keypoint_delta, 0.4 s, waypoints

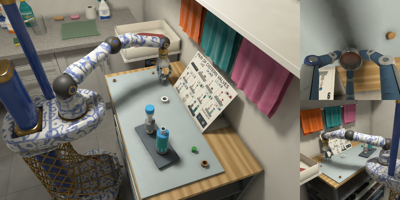R 89 909 1177, 0 100 -1, 39 1 92, 49, tips 0 -31 146, 29 17 146, -29 16 146. Base. Camera 1815, 0 70 72, 100 0 0

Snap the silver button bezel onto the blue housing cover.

R500424379506499513496499487t500521492i473485487m527485487 B500500500
